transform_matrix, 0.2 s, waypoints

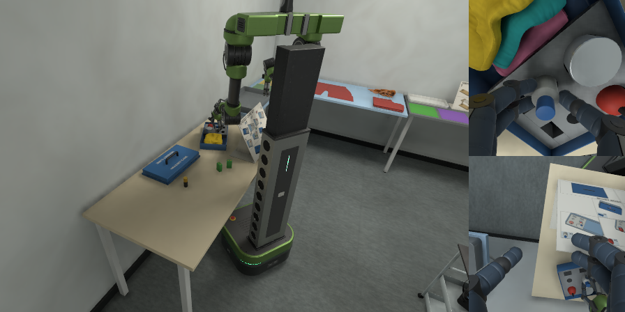R 443 -264 340, 0 0 -100, -76 65 0, 57, tips 0 -37 145, 12 36 146, -12 36 147. L 544 92 64, 4 -7 -100, 96 27 2, 24, tips 0 21 145, 12 -20 147, -12 -21 146. Base. Camera -1053 897 1014, 71 -43 -56, -49 -87 6
right matrix: -0.648 -0.762 0.000 0.443 -0.762 0.648 0.001 -0.264 0.000 0.000 -1.000 0.340; gripper: 0.057; thumb: 0.000 -0.037 0.145; index: 0.012 0.036 0.146; middle: -0.012 0.036 0.147
left matrix: -0.266 0.963 0.043 0.544 0.961 0.268 -0.069 0.092 -0.078 0.023 -0.997 0.064; gripper: 0.024; thumb: 0.000 0.021 0.145; index: 0.012 -0.020 0.147; middle: -0.012 -0.021 0.146
base: 0.000 0.000 0.000

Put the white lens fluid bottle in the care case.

right matrix: -0.648 -0.762 0.000 0.443 -0.762 0.648 0.001 -0.264 -0.001 0.000 -1.000 0.340; thumb: 0.000 -0.038 0.145
left matrix: -0.279 0.959 0.051 0.544 0.957 0.282 -0.064 0.093 -0.076 0.031 -0.997 0.057; gripper: 0.009; thumb: 0.000 0.016 0.143; index: 0.012 -0.014 0.145; middle: -0.012 -0.015 0.144
base: -0.001 0.001 0.000
